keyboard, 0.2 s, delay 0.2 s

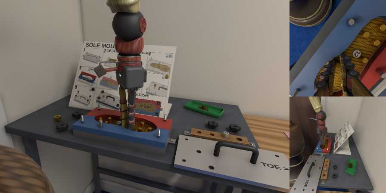R -38 266 480, 0 100 0, -42 0 91, 9. Camera 320, 1 35 94, 100 -3 0

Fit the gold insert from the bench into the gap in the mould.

> a1 f2 x9
